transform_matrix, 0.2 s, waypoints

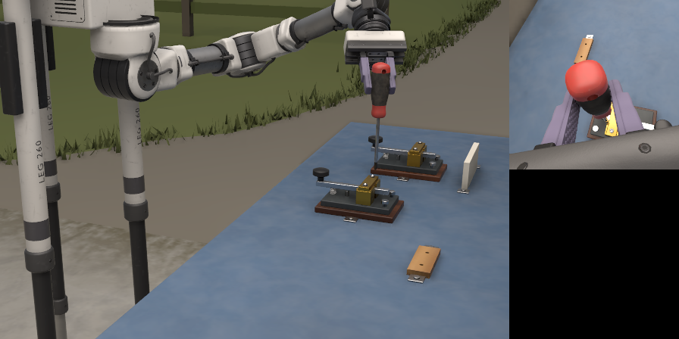R 716 135 1088, 40 -69 -61, -87 -50 0, 33. Base. Camera 1183 -1183 1375, -46 83 -31, 87 49 0
matrix: 0.308 -0.866 0.395 0.716 -0.525 -0.501 -0.688 0.135 0.793 0.004 -0.609 1.088; gripper: 0.033
base: 0.000 0.000 0.000

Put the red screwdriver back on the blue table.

matrix: 0.310 -0.865 0.395 0.709 -0.524 -0.502 -0.688 0.144 0.793 0.006 -0.609 1.096; gripper: 0.001
